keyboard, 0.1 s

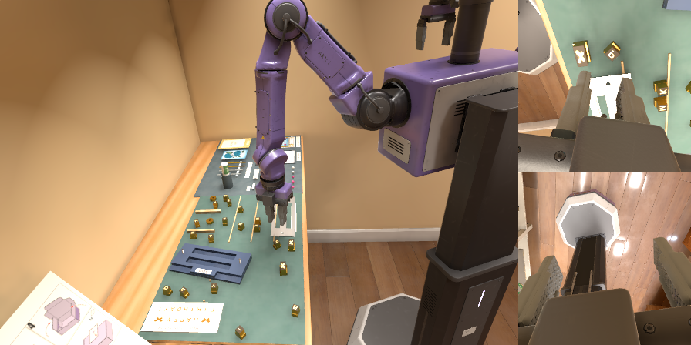R 579 230 1166, 0 100 0, 96 0 27, 94. L -13 598 747, 1 100 1, -89 0 45, 28. Base. Camera 729, -6 50 86, 99 11 0

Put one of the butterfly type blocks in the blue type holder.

L> d1 f7 s9 q3
